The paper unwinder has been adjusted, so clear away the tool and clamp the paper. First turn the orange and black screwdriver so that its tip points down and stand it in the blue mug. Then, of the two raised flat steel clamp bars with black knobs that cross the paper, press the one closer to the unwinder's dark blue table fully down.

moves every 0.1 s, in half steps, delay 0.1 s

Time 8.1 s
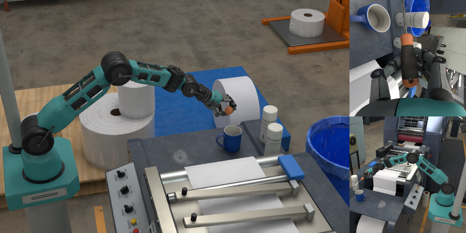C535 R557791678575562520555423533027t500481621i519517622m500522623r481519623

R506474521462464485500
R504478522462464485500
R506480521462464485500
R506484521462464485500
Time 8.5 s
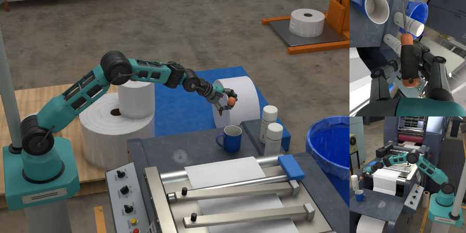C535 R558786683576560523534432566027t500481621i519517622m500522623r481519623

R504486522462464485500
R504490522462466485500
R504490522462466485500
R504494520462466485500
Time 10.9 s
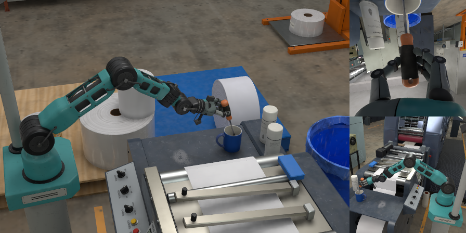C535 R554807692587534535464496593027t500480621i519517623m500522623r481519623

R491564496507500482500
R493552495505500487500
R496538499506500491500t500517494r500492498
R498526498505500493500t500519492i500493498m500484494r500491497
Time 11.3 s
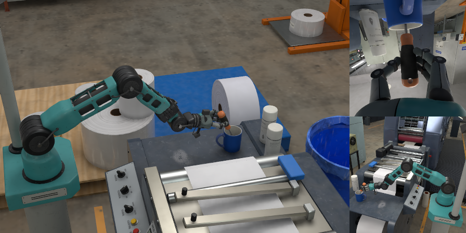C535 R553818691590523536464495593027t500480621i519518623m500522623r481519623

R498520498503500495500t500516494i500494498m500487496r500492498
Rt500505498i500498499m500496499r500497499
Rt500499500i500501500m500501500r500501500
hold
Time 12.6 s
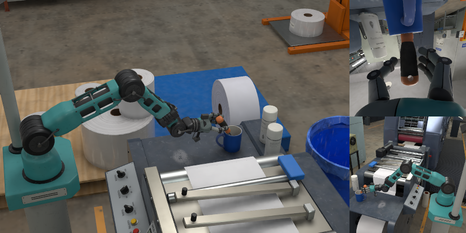C535 R552821691591521537464495593042t500471621i519528623m500528623r481528623

hold
R495488497t500496500i500504500m500503500r500504500
R487472495498500502500m500504500
R474452491497500505500
R464438483497502507500t500502500i500498500m500498500r500498500
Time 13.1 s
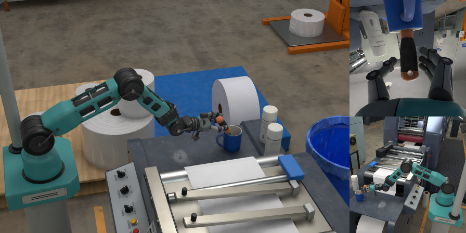C535 R550817690590522536464495593047t500469621i519531623m500530623r481530623

R463428459496504509500t500505500i500495501m500495500r500495500
R468426435494508511500
R486432413495512513500t500505500i500495500m500495500r500495500
R502442400495516515500t500505500i500495500m500495500r500495500
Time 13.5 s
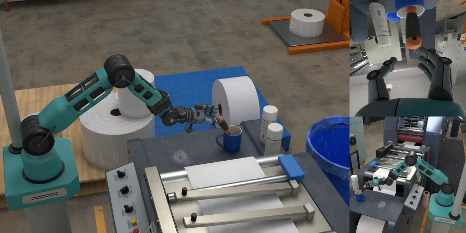C535 R543802680590529532468496595040t500472622i519527623m500527623r481527623

R512454389495518513500t500505500i500495500m500495500r500495500
R514458389495518513500t500505500i500495500m500495500r500495500
R515464387497518513500t500505500i500495500m500495500r500495500
R515466387497518513500t500505500i500495500m500495500r500495500
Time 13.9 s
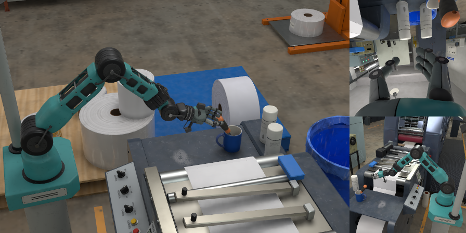C535 R545792657590539519481496598029t500477622i519521623m500521623r481521623

R511472385497520513500t500505500i500495500m500495500r500495500
R507472384497520513500t500505500i500495500m500495500r500495500
R500474384497520513500t500505500i500495500m500495500r500495500
R495478385499520515500t500505500i500495500m500495500r500495500
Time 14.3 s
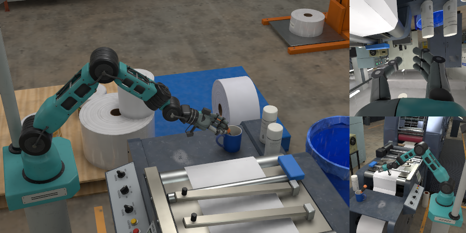C535 R547786632587548506495497600018t500482622i519516623m500516623r481515623

R489480386499520515500t500505500i500495500m500495500r500495500
R484482385499518515500t500505500i500495500m500495500r500495500
R478482384499518516500t500505500i500495500m500495500r500495500
R472486385502520518500t500505500i500495500m500494500r500495500
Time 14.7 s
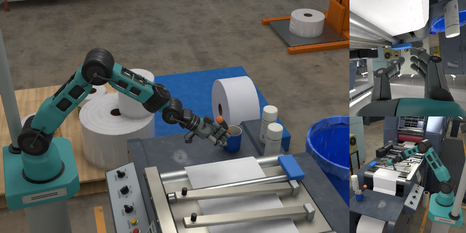C535 R545782607582557494509498600008t500488622i519510623m500510623r481510623

R465488389502522518500t500505500i500495500m500494500r500495500
R461488390502520518500t500505500i500495500m500495500r500495500
R455492391504520518500t500505500
R452496396504520518500t500503499i500498499m500497499r500498499
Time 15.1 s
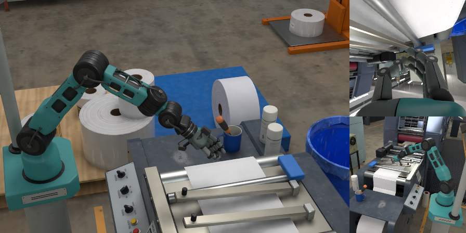C535 R537780583572568483524499597000t500492622i519505624m500505624r481504623

R453496412503518516500t500511494i500494497m500492496r500494497
R458498427503514514500t500506498i500497499m500495498r500497499
R467498448502510512500t500503499i500499500m500496498r500499500
R479500466502508508500r500501501
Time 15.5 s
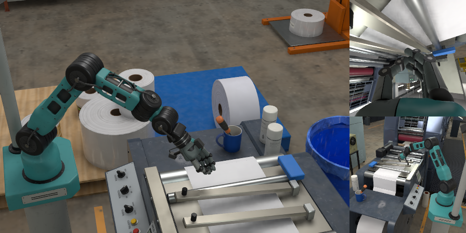C535 R527779565562575477535500594000t500495621i519501622m500506624r481500622

R490500484
hold
hold
R501512494
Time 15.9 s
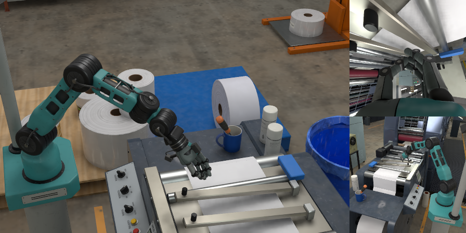C535 R525779561559577476537500593000t500495622i519501622m500506624r481501622

R501526487t500502498m500496498
R504542481t500502499
R504548481
R501546485t500502499m500496499
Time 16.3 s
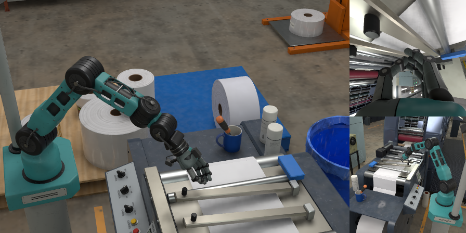C535 R526786558559577476537500593000t500494621i519501622m500506624r481501622

R501536494
R500530500
R498530500
R496540499
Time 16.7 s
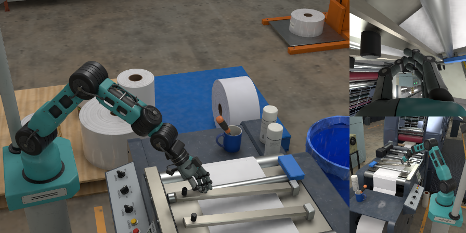C535 R526791558560576476537500593000t500494621i519499620m500506624r481501622

R493550495
R493554495
R493554495
R493552495
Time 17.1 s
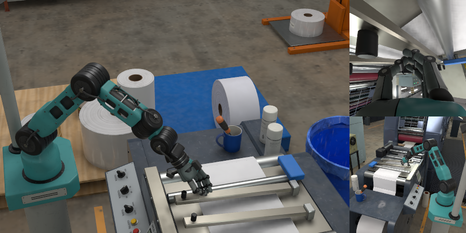C535 R526795558560576476537500593000t500494621i519498619m500505624r481501622

R493550495
R493540495
hold
hold
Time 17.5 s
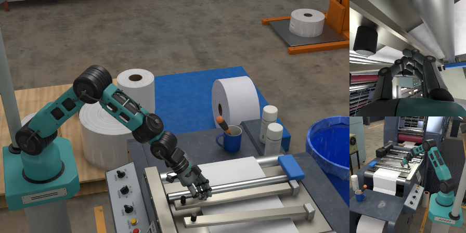C535 R526799558560576476537500593000t500494621i519498619m500505624r481501622

R493532497
R493536497
R493538497
R493538495
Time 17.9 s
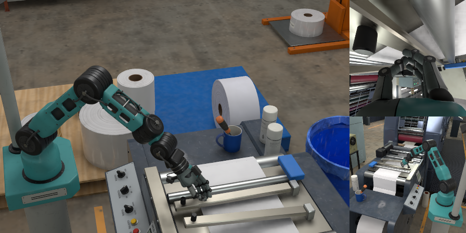C535 R526800558560576476537500593000t500494621i519497618m500505624r481501622

R493538495
hold
hold
R493524495
R493508495
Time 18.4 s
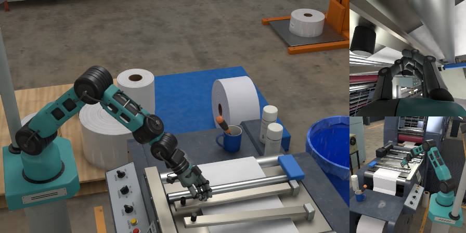C535 R526800558560576476537500593000t500494621i519497618m500505624r481501622

R495482497
R498452500t500502499m500497498r500501500
R497420505t500488504i500516506m500511503r500515505
R488406509500500500500t500461506i500542506m500534505r500541506
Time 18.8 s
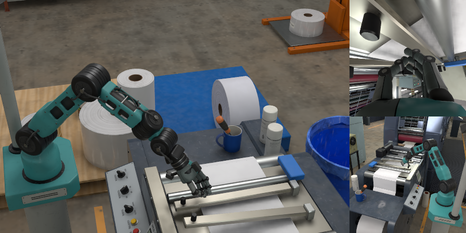C535 R525791558559577476537500593000t500492622i519504623m500507624r481504624

R472408514t500445501i500548503m500552500r500548503
R459416519t500453497i500546496m500541498r500546496
R453428520t500471494i500530494m500528494
R457440519t500485494m500514495r500516495
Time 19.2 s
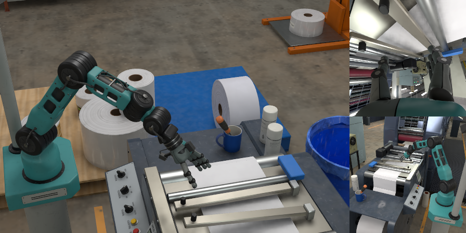C535 R518773561559577476537500593097t500443625i519556625m500555626r481556626

R466458513
R477472509t500496498
R489486504
hold
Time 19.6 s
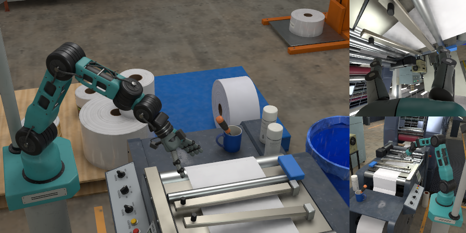C535 R512766563559577476537500593106t500437622i519563623m500563623r481562623

hold
hold
hold
hold
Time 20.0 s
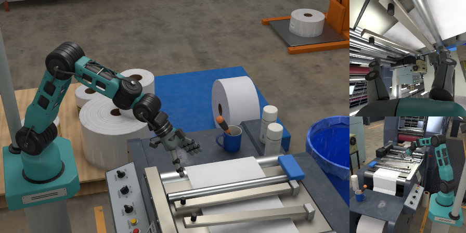C535 R512766564559577476537500593106t500436621i519563623m500563623r481563623

hold
hold
hold
hold
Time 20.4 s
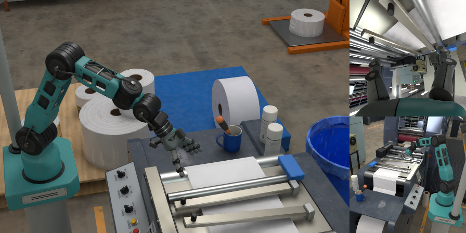C535 R512766563559577476537500593106t500436621i519563623m500563623r481563623

done
